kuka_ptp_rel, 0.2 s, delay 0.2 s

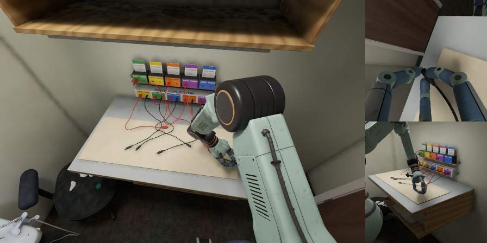R joints -25 48 102 -42 68 -19, 393 25 886, -19 -74 -64, 16 62 -77, 12, tips 0 -19 147, 11 2 144, -11 4 145. Torso joints 306. Base. Head 8 50. Camera 46 221 1554, 64 9 -77, 14 -99 0

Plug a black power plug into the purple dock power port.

GRIP(10.5)
SET_index({index_x -0.5, index_y 1.0, index_z 0.3})
SET_middle({middle_x 1.1, middle_y 0.2, middle_z -0.4})
